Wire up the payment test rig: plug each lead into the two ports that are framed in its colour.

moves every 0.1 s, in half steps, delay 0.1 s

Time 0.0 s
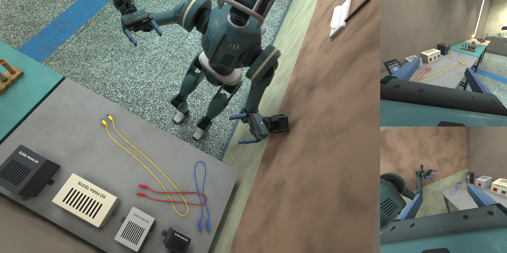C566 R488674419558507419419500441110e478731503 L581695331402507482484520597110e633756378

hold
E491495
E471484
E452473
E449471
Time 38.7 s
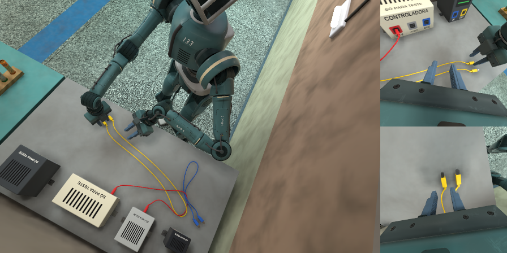C566 R434761357504600497569499573031e463706427 L469737334434570472461500592032e569707311

hold
hold
R500498500
hold
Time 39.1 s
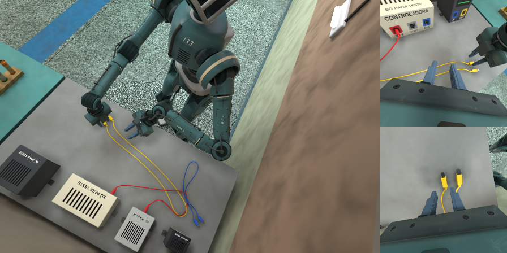C566 R434761356503600497569500573031e463706426 L469737334434570472461500592032e569707311

R499502502
R492504510500502500500
R485508519
R476514530498504499500
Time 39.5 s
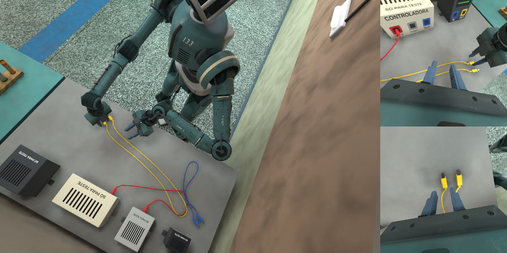C566 R433762357503600497569500573031e463706427 L469737334434570472461500592032e569707311

R471520536498506499500
R476528530
R487532516500502500500
R496528507
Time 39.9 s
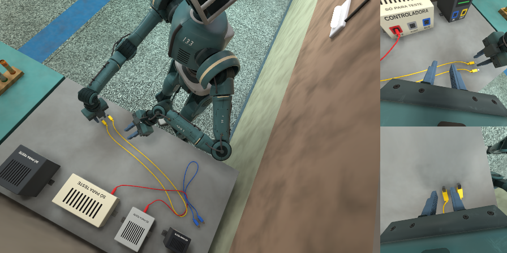C566 R428766364504600496571500570031e460711433 L469737334434570472461500592032e569707311

R502518501
R501510498
R500506500
hold
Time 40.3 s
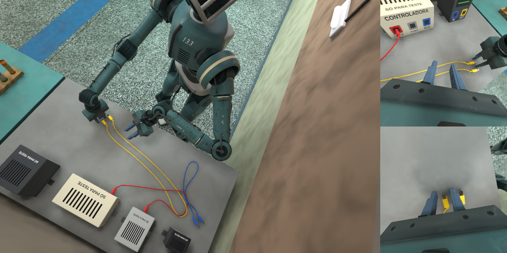C566 R427770364504600496571500570031e460712433 L469737334434570472461500592032e569707311

R500500500500500500469
hold
hold
hold
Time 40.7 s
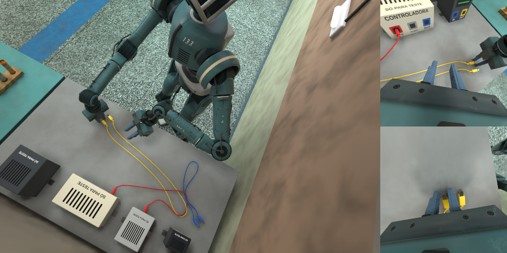C566 R427771364504600496571500570016e460712433 L469737334434570472461500592032e569707311

hold
hold
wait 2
R500490500 L496500503507502499500
R500480500499498502500 L493500505514504499500
